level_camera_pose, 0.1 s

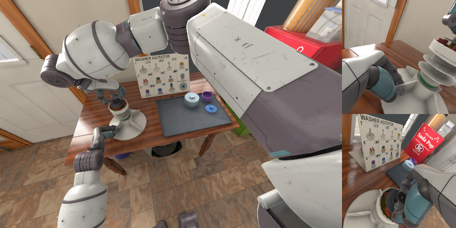R -293 436 437, 1 100 -1, 84 -1 54, 14, tips 24 34 133, 26 80 135, 9 56 79. L -343 609 368, 41 59 70, 86 1 -51, 0, tips 22 -44 153, 29 -64 154, 7 -65 155. Base. Head -17 51. Camera 1403, 0 78 63, 100 0 0
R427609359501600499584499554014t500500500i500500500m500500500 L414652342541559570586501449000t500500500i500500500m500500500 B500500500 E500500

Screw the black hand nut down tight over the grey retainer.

R427609359501600499584499554018t500497500i500503500 L414652342541559570586500449000t502478492i500511496m500511495
